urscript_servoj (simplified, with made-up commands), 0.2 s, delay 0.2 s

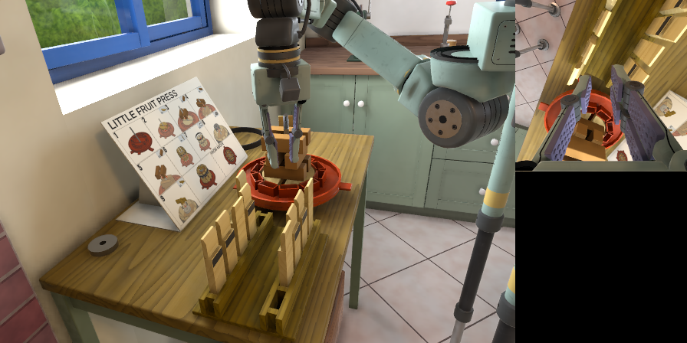R joints 38 114 -63 124 -56 97 -25, 508 183 1002, 0 0 -100, 88 47 0, 23. Torso joints 607. Base. Camera 329 721 1259, 35 -82 -46, -93 -36 -7
servoj([0.6582, 1.9841, -1.1070, 2.1563, -0.9709, 1.6925, -0.4301])
rq_move(205)
set_torso([0.607])
set_base([0.000, 0.000, 0.0000])

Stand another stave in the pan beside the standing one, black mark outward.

servoj([0.4071, 1.9666, -1.1706, 2.0928, -1.0243, 1.6913, 0.0534])
set_torso([0.608])
